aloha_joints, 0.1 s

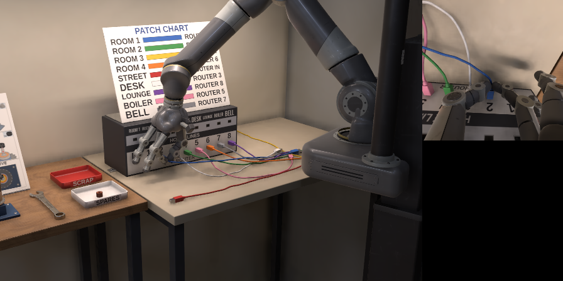R joints -2 35 25 105 -43 44 -42, 606 200 53, 19 -1 -98, 21 98 3, 0, tips 0 -15 176, 30 95 176, 0 8 178, -30 94 177. Torso joints 773. Base. Camera -507 1373 604, 60 -75 -29, -78 -62 0
[-0.039, 0.611, 0.439, 1.826, -0.752, 0.761, -0.738, 0.00, 0.000, -0.015, 0.176, 0.030, 0.095, 0.176, 0.000, 0.008, 0.178, -0.030, 0.094, 0.177, 0.773, 0.000, 0.000, 0.000]

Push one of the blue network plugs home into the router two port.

[-0.047, 0.599, 0.427, 1.845, -0.763, 0.725, -0.710, 0.00, 0.000, 0.018, 0.157, 0.030, 0.095, 0.176, 0.000, -0.041, 0.141, -0.030, 0.095, 0.177, 0.773, 0.000, 0.000, -0.001]
